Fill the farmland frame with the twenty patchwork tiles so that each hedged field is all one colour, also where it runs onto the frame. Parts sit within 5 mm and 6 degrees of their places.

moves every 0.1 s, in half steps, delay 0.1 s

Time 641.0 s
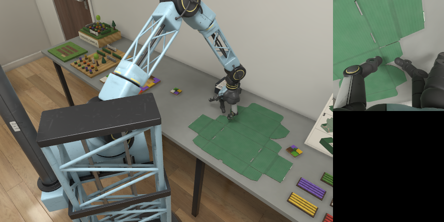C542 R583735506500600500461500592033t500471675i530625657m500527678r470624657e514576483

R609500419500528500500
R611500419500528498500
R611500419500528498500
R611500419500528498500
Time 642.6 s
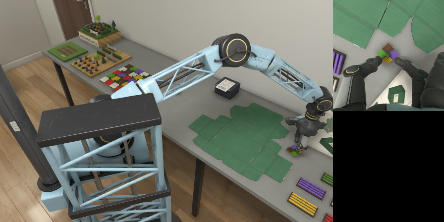C542 R658735451499600500525500597033t500471675i530625657m500527678r470624657e557611454

hold
hold
hold
R498510500t500502500m500497500
R496520499t500504500m500496500
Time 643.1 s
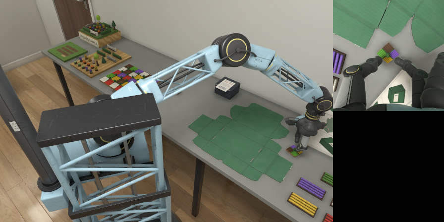C542 R658735451500600500525500597033t500471675i530625657m500527678r470624657e557611454

R496530499
R498530498t500504500m500496500
R500524498t500504500m500496500
R500516500m500496500
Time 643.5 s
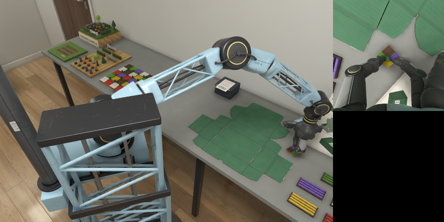C542 R657741451500600500525500597024t500475675i530625657m500522678r470624657e558614454

Rt500504500m500496500
Rm500496500
Rt500504500m500496500
Rm500496500
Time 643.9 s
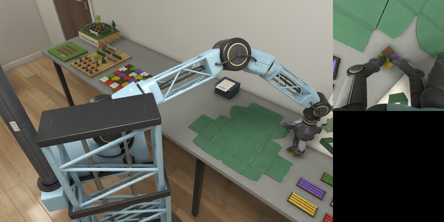C542 R657743451500600500525500597016t500479675i530625657m500518678r470624657e558615454

Rt500504500m500496500
R500496500m500496500
R498488500t500501500m500498499
R496476503t500503498i500497502m500494497r500496503
R484458513500502500500t500506497i500493506m500489495r500493506e480466516
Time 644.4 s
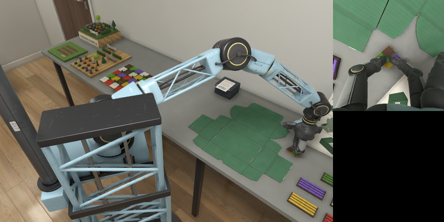C542 R657742451500600500525500597011t500481676i530625657m500515678r470624657e558614454

R468448526500506500500i500493506r500492506e467448528
R441458547500512500500t500507498i500492506r500492506e454442547
R418476566500516500500t500506498i500492506r500492506
R403492581500518500500i500492506r500492505
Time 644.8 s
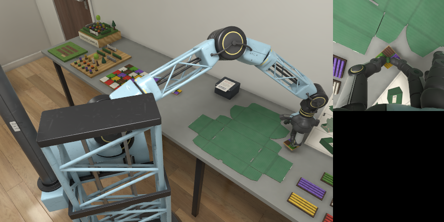C542 R651733456500600500529500596010t500481675i530617663m500514677r470616664e552605459

R395496584500520500500i500492505r500492505
R391500585498520502500i500492505r500492505
R392500587498520502500i500493504r500492505e423464569
R394498588500520500500i500493504r500492505e421468567
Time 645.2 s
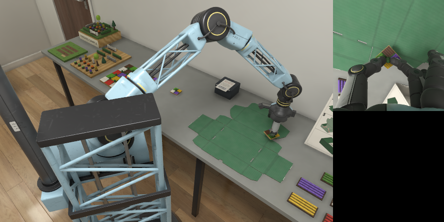C542 R630732473501600500542499591010t500482675i530607670m500514677r470606670e537594472

R394498586500520500500i500494503r500492504
R394498586500520502500
R394500586498520502500i500496502r500496502
R394500586498520502500i500496502
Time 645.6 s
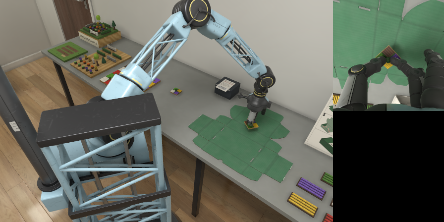C542 R608732491501600500555499584010t500482675i530600674m500514677r470597675e521587485

R392500587500518500500e414486552
R394500586500520500500e411488549
R392500587500520502500e410490545
R394500586500520502500
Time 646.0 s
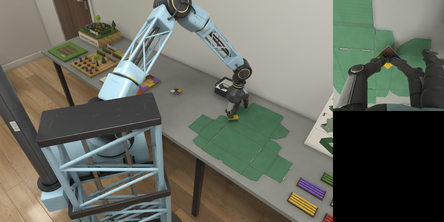C542 R585732509501600500566499575010t500482675i530596676m500514677r470595676e503583495

R394498586500518500500
R394500586500518500500
R394500586500520502500e407504535
R393500584500520502500e406510533
